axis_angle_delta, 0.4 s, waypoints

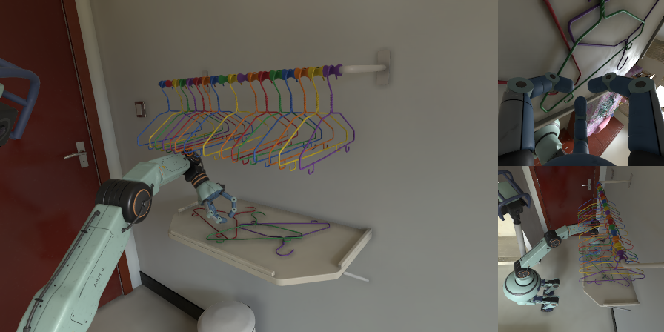R 592 64 47, 0 -67 -74, -29 -71 64, 22, tips 0 -19 133, 16 9 133, -17 9 132. Base. Camera -84 -583 490, 75 60 -27, 61 -79 -7

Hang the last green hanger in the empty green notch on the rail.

position: 1.5 -0.1 -4.2; rotation: 0.90 0.09 -0.42 27.3; gripper: 2.2; thumb: 0.0 0.0 0.0; index: 0.0 0.0 0.0; middle: -0.1 0.0 0.0
base: 0.0 0.0 0.0
